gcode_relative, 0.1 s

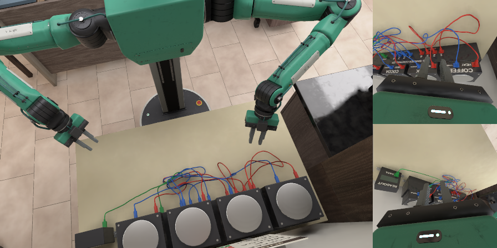R 424 -350 256, 34 36 -87, -72 70 1, 26. L 549 266 214, 47 -20 -86, 40 92 0, 26. Base. Camera 801 -32 1098, -40 5 -91, 23 97 -4

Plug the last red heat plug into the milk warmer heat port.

T1 G91 G1 X-0.1 Y0.3 Z0.1
T2 G91 G1 X-16.1 Y12.4 Z6.9 A0.0 B-0.1 C-3.3 S25.7
